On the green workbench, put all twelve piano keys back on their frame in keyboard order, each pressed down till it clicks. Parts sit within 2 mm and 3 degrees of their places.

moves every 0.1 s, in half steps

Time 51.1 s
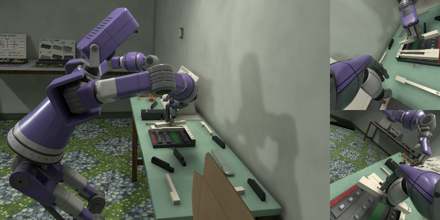C518 R510627578493599509462489592008t516533625i524556626m507557625r490543556e498555491 L503614641500600500413500549027t515474624i524432625m506432625r490460566e412574672

R482510526503558500500
R485522519502542499500
R490526510502522499500
R497520502502508499500
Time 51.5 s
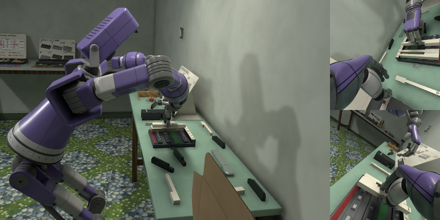C518 R508631581495599511487488598008t516533625i524556626m507557625r490543556e496549492 L503614642500600500413500549027t515474624i524432625m506432625r490460566e412574672

R497512500
R498504501
hold
hold
hold
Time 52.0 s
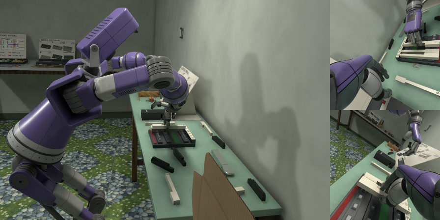C518 R508632581495599512487488598008t516533625i524556626m507557625r490543556e497550492 L503614641500600500413500549027t515474624i524432625m506432625r490460566e412574672

R500498500500496500500
R502500499500492500500
R502504499
R502510499
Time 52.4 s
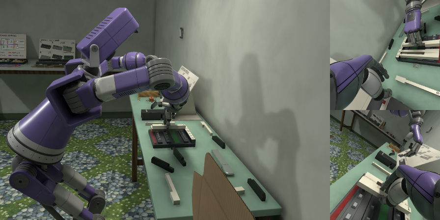C518 R508633581495599511484488598008t516533625i524556626m507557625r490543556e497551492 L503614641500600500413500549027t515474624i524432625m506432625r490460566e412574672

R500512500
R498512501
R500510503
R498508504
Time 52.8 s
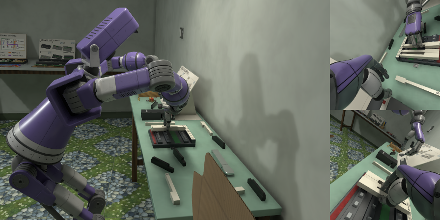C518 R508635581495599511484488598008t516533625i524556626m507557625r490543556e498553492 L503614641500600500413500549027t515474624i524432625m506432625r490460566e412574672

R498506504
R500504503
R501506502
R500508500
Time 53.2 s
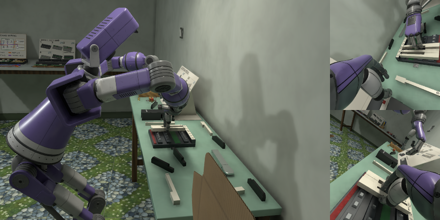C518 R508636582495599511484488598008t516533625i524556626m507557625r490543556e498553493 L503614641500600500413500549027t515474624i524432625m506432625r490460566e412574672

hold
hold
hold
Rt500506498i500497499m499498499
R500498497t499500500i500499500m500499500
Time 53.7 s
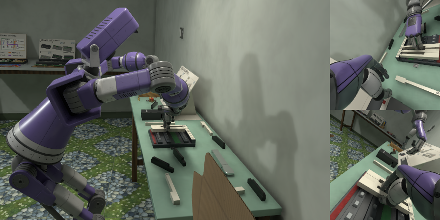C518 R508637582495599511484488598008t516533625i524556626m506557625r490543556e498554493 L503614641500600500413500549027t515474624i524432625m506432625r490460566e412574672

Rt500499500i500501500m500501500
Rt500499500i499502500m500502500
Rt501498500i499503500m500503500
Rt501498500i500503500m500503500
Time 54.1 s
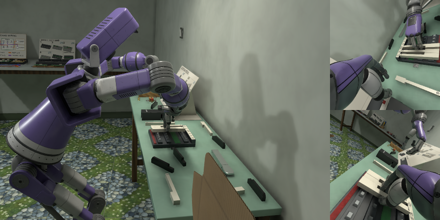C518 R508637582495599511484488598013t515531625i524558627m506559626r490543556e498554493 L503614641500600500413500549027t515474624i524432625m506432625r490460566e412574672

Rt500497500i500507500m500504500r500498504
Rt499499500i500505499r500499505
Rt499501500i500503499r500499505
R500498500t499507500i500492499m500495500r500499507
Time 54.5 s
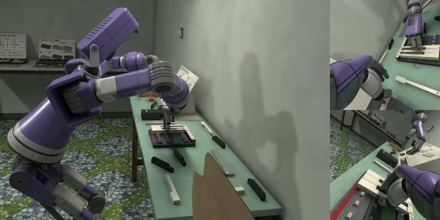C518 R508637582495599511484488598019t515529625i524564626m506563626r490542561e498554493 L503614641500600500413500549027t515474624i524432625m506432625r490460566e412574672

R500490500t500507500i500494500
R501486502496498498500t500507500i500494500m500494500
R505488506490498497500t500506500i500494500m500494500
R507494510486498495500t500506500i500494500m500494500 L500500500
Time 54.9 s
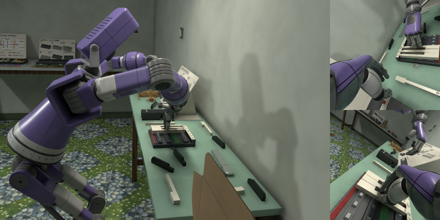C518 R508635582496600508483491598004t515537625i524556626m506556626r490541566e497551495 L503613641500600500413500549027t515474624i524432625m506432625r490460566e412574672

R509498511485498494500t500506499i500494499m500494499
R509502508488498494500t500506498i499496499m500497499r500500499
R506502505t501509497i499495498m500496498r500500497
R502504503496500498500e502506506
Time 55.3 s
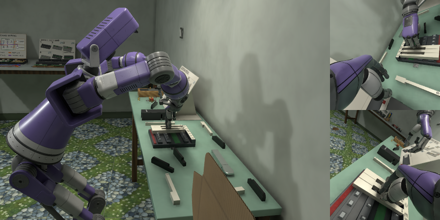C518 R510635583499600500482500598000t515542624i524551625m507551625r490541565e496547502 L503614641500600500413500549027t515474624i524432625m506432625r490460566e412574672

R501510502t500504499i499498499m500498499r500500497e504510502
R500514500r500500497
R500516500
R499522498t501507498i499496499m499497499r500501498
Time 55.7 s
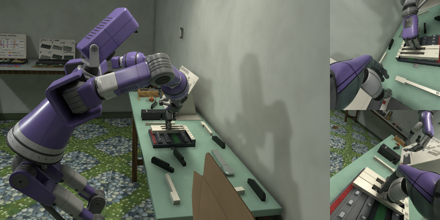C518 R510636584500600499482501598000t515542624i523551625m507551625r490541561e497549502 L503613641500600500413500549027t515474624i524432625m506432625r490460566e412574672

R499528498t501511496i499494498m499495497r500501498e509524498
R499532498r500501497e509526495
hold
Rr500501497
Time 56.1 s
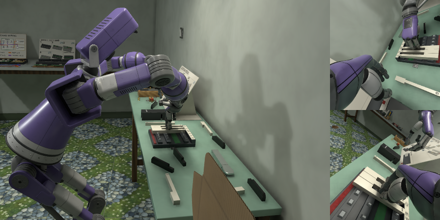C518 R510636583501600499482501598000t515544624i524551625m506551624r490542558e497550501 L503613641500600500413500549027t515474624i524432625m506432625r490460566e412574672

hold
hold
R498514501t501508497i498496498m500497498 L518506497499496498500t500499500i500501500m500501500
R498496501t500498499i500504500m500504500r500499503 L537510489498490494500t500494499i500503499m500503499r500500499
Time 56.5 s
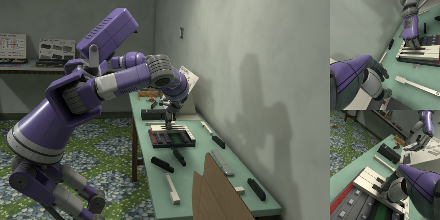C518 R510636583500600499482501598000t515544624i524551625m506551624r490543556e497550501 L504614641500600499412501548027t515474624i524432626m506432625r490460566e413575672

R499462498501496502500t500487501i502513501m500513501r500499506 L567516479495480491500t500499500i500501500m500501500r500500501
R502430493503490500500t500483501i501513501m500513501r500498509 L591520468496470488500t500495499i500503499m500502499r500500499
R504434479502474499500t500485501i500513500m500513501 L608524457496464485500t500501501i500500501m500500501r500500501
R509456465500456500500 L620528453495462481500t500498500i500501500m500501500r500500499
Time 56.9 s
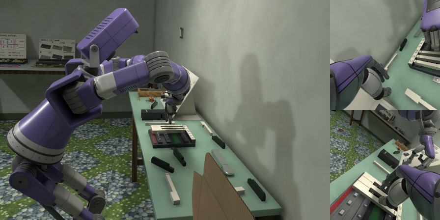C518 R510625582501600499473501596020t515529624i525564626m506564625r490540565e496546497 L522618635508600497405509529021t515470624i524435625m506435625r490460566e426575670

R512480453500436503500 L625530452495462481500t500502501i500499501m500499501r500500501e600506463
R514490443500422503500 L626530451497460480500i500499500e605506452
R514494436498414501500 L625528452500460480500
R514494436500414500500 L614528455501464482500t500501500
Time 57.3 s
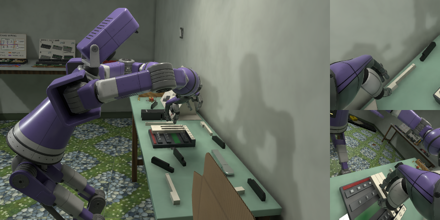C518 R513622570500600500428501569027t515526624i524568625m506568625r490540566e499555495 L549624625521598499402521502023t515472624i524434626m506434626r490460566e448577660

R514496436498414501500 L592530462501470484500
R514494436498414501500 L566532474502478486500
R512494437498414501500 L536542488501488492500
R512496437498414501500 L515552496
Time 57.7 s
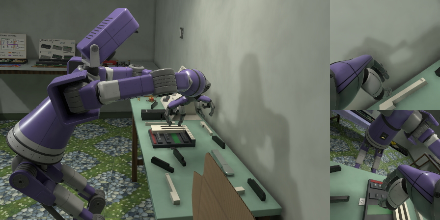C518 R516620557500600500401500515027t515526624i524568625m506568625r490540566e500560499 L564631619529596504405529487024t515472624i524434626m506434626r490460567e460583650

R514496436497412500500 L503546500
R515494438497414500500e496488511 L500532500502498499500e502512496
R515494438497414500500e492474503 L500516500
R514494436497412500500e490464493
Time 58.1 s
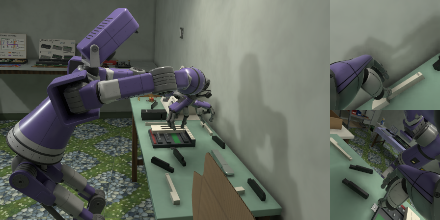C518 R519620545500600500408500460027t515526624i524568625m506568626r490540566e499558501 L564638619529596504406529486024t515472624i524434626m506434626r490460567e461587649

R514494436497414500500e489464479
R514494436498414501500e488468464
R514494436500414500500
R514494436500414500500
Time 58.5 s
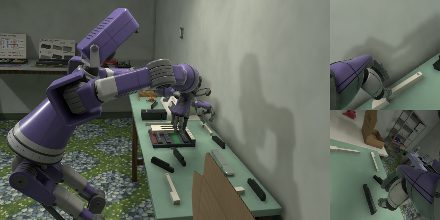C518 R523618530500600500456500410027t515526624i524568625m506568625r490540566e497551493 L565638620529596504406530486024t515472624i524434626m506434626r490460567e461587649

R514494436499414498500
R514494436497414500500
R514494436498414501500
R514494436500416500500
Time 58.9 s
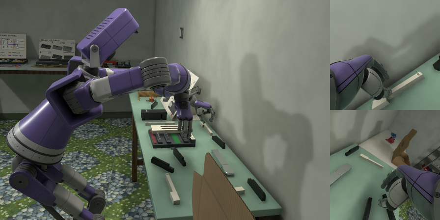C518 R526617516500600500518500402027t515526624i524568625m506568626r490540566e492548477 L564638620529595504406530486024t515472624i524434626m506434626r490460567e461587649

R512494437500416500500
R512494437500416500500e445522386
R514494436500414500500e435550376
R514494436500416500500e424572379
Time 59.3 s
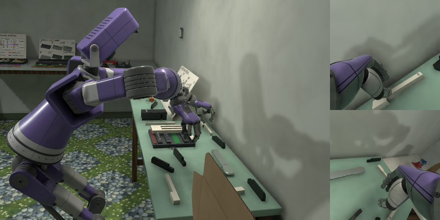C518 R529615503500600500572500430027t515526624i524568625m506568626r490540566e481552453 L564638620529595504406530486024t515472624i524434626m506434626r490460567e461587649

R514494436500414500500e412586386
R514494436500414500500
R513494435500416500500
R514494436500416500500
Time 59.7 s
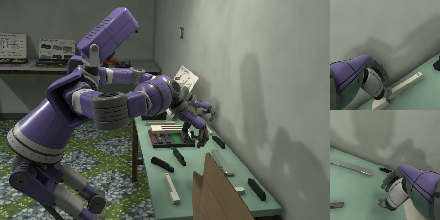C518 R532614490499600499599500486027t515526624i524568625m506568626r490540566e462567432 L564638619529595505406530486024t515472624i524434626m506434626r490460567e461587649

R514494439500420500500
R513496445500426500500
R511496459502446499500
R508498474502466499500
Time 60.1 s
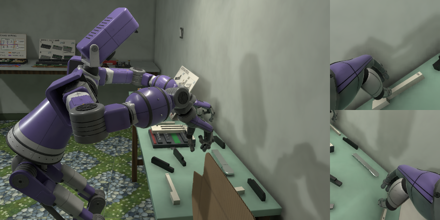C518 R535613478500600499593500536027t515526624i524568625m506568626r490540566e451573426 L564638619529595505406530486024t515472624i524434626m506434626r490460567e461587649

R504498489500484500500
hold
hold
R498500501500500500500
L499502498
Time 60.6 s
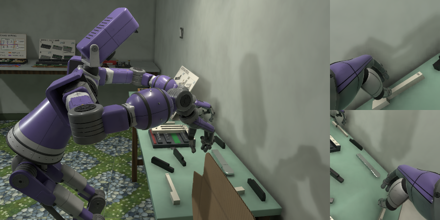C518 R535613477500600499591500542027t515526624i524568625m506568626r490540566e451574426 L564638620529596505406530486024t515472624i524434626m506434626r490460567e461587649

R500500500 L499508498
L497516500
L497524500
L499528498
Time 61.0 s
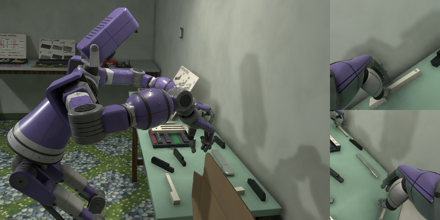C518 R535613477500600499591500542027t515526624i524568625m506568626r490540566e451574426 L564641619529596505406530486024t515472624i524434626m506434626r490460567e461588649

L500528500
L500524500
L500516500
L499510498
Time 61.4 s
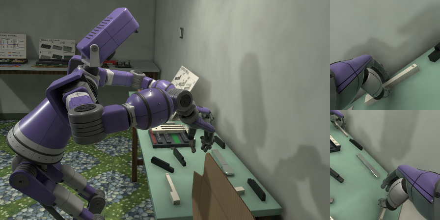C518 R535613477500600499591500542027t515526624i524568625m506568626r490540566e451574426 L564646619529595505406530486024t515472624i524434626m506434626r490460567e461591648

hold
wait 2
Lt500496500i500506500m500506500
hold
Li500506500m500506500
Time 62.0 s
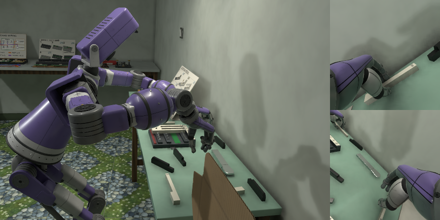C518 R535613477500600499591500542027t515526624i524568625m506568626r490540566e451574426 L564647619529596505406530486016t515469624i524438626m506438626r490460567e461591648

Lt500497501i500506500m500506500
Lt500497501i500506500m500506500
Lt500501500i500506499m500503499
Lt500496498i499502498r500500499
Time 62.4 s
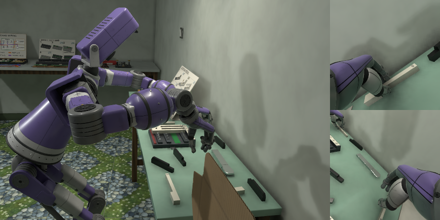C518 R535613477500600499591500542027t515526624i524568625m506568626r490540566e451574426 L564646619529595505406530486011t515468625i525442626m506442626r490460567e461591648

Lt501491497i499503498m500504497r500500497
Lt501486496i498504498m500505498
Lt501488497r500500497
L501494502i499506499m499505498r500500497
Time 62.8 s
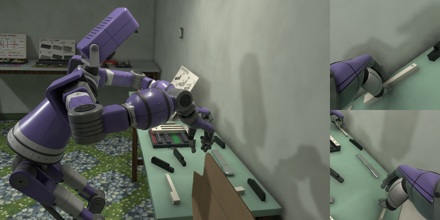C518 R535613477500600499591500542027t515526624i524568625m506568626r490540566e451574426 L564647619529596505406530486009t515466624i523442625m507442626r490460564e461591648

L501486502i499506498m499506497r500500497
L500468500r500500497
L500450500
L501438502m500504498r500499497e499464508
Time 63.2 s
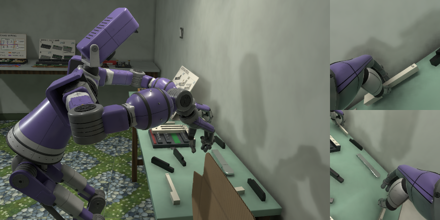C518 R535613477500600499591500542027t515526624i524568625m506568626r490540566e451574426 L564641619529595505406530486009t515467624i523443625m506443625r490460560e461589649

L500436500e500460507
L500446500
L500458500t501488496r500499498
L500476500
